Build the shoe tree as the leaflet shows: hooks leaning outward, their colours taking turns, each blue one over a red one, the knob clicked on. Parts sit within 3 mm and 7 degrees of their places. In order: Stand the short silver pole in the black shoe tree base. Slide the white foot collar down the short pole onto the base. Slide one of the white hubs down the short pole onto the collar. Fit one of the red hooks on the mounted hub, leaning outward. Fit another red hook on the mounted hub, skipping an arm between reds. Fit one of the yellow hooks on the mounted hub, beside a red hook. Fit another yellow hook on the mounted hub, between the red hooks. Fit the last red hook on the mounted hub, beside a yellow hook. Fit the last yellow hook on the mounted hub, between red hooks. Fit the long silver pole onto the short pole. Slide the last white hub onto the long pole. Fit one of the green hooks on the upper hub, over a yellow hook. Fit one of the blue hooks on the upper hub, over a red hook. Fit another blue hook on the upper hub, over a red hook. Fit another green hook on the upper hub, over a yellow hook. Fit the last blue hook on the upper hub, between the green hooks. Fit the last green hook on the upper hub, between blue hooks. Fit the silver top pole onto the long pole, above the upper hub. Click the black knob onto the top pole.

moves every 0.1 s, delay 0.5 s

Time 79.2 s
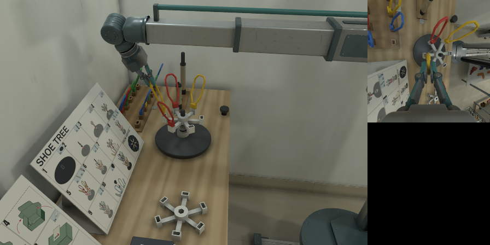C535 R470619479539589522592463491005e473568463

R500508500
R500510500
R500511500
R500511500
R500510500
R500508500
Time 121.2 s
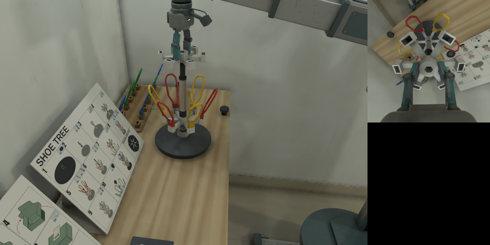C535 R499591478500600500441500419044e523539472

R501508500
R501508499
R500506500
R500504500
R500502500
R500501500
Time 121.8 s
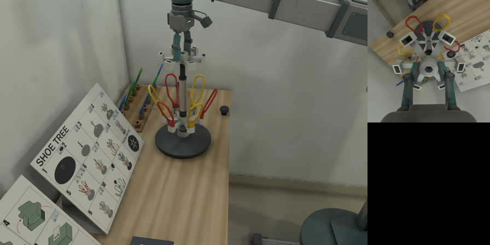C535 R499594478500600500441500419044e523541472

hold
hold
R500503500
R500506500
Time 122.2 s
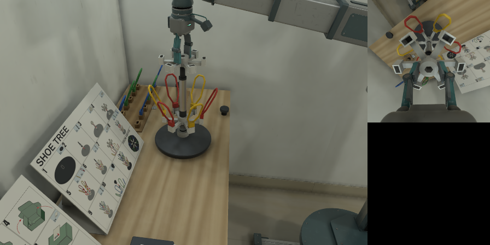C535 R499595478500600500441500419044e523543472

R500511500
R500515500
R500517500
R500518500
R500518500
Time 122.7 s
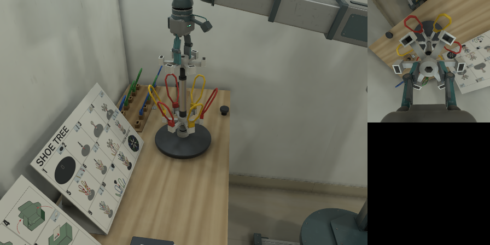C535 R499596478500600500441500419044e523543472

R500518500
R500514500
R500509500
R500504500
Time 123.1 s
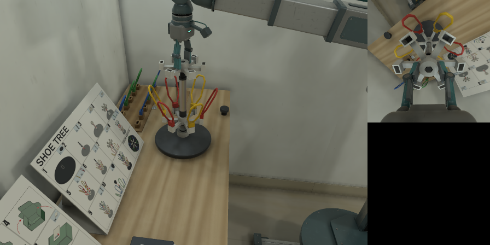C535 R499602478500600500441500419044e523548472

hold
hold
hold
R500501500500500499518
